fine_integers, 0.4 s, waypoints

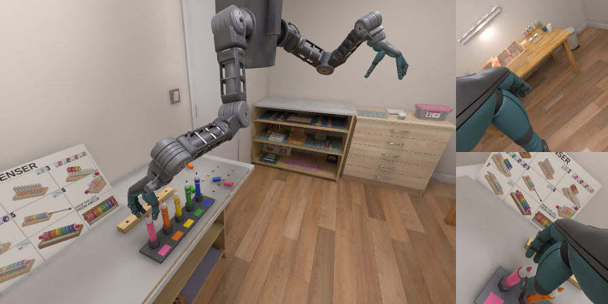R 86 -727 154, 1 0 -100, -97 -25 -1, 34, tips 15 22 125, 24 71 125, 6 71 126, -10 40 65. L 543 168 477, 0 0 -100, -100 0 0, 96, tips 15 12 123, 21 -106 124, 4 -106 125, -13 -107 122. Base. Camera 548 -961 570, -53 73 -43, 81 58 -1
8554,-72736,15442,-24798,19210,-197,3385,1488,2212,12466,2418,7091,12503,576,7103,12562,-998,4014,6507,54283,16819,47731,22220,-22207,-12,9600,1511,1199,12309,2107,-10566,12423,401,-10621,12529,-1250,-10690,12154,0,0,0

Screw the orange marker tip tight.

8421,-72057,18193,-30673,6724,-320,3415,1506,2235,12472,2396,7194,12497,578,7083,12566,-998,4014,6607,54261,16799,47719,22222,-22202,3,9600,1511,1199,12309,2107,-10566,12423,401,-10621,12529,-1250,-10690,12154,12,-40,-3
